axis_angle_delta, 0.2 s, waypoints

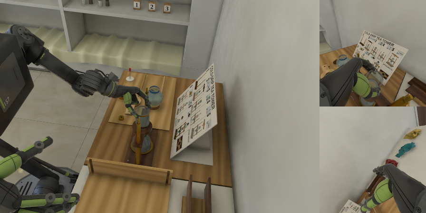R 443 -417 1306, 70 65 -29, 57 -75 -33, 96, tips 15 -12 123, 21 106 124, 4 106 125, -13 107 122, -28 104 102. L 554 46 1021, 57 -41 -71, -58 -81 0, 52, tips 15 -14 124, 24 -80 125, 7 -81 125, -10 -43 56, -22 -42 51. Base. Camera 607 -656 1699, 2 73 -68, 100 4 7

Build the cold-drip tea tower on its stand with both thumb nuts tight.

right position: 0.0 0.0 0.0; rotation: -0.96 -0.25 -0.08 0.1; index: 0.0 0.0 0.0; ring: 0.0 0.0 0.0
left position: 0.0 0.0 -0.5; rotation: -0.47 0.88 -0.03 0.4; gripper: 3.7; thumb: 0.1 -1.8 -0.3; index: -0.1 0.9 -0.1; middle: 0.0 0.9 -0.2; ring: 0.0 0.1 0.0; little: 0.0 0.0 0.0
base: 0.0 0.0 0.0
